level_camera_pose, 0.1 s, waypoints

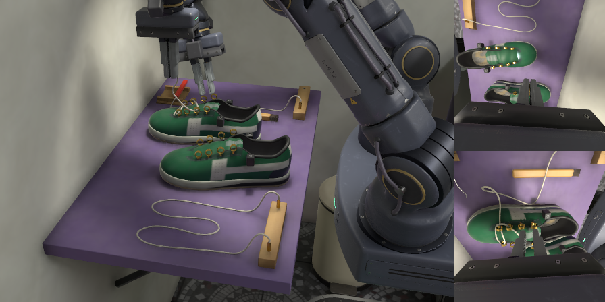R -48 529 1102, 18 95 -27, 96 -22 -15, 13. L -111 422 959, 1 100 -8, -98 3 19, 2. Base. Camera 645, 0 54 84, 100 0 0
R488632525518595473596478485013 L472606490501600492402503519002 B500500500

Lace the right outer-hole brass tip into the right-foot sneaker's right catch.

R488627534518592466595475483012 L477612502510599507401509513000 B500499500
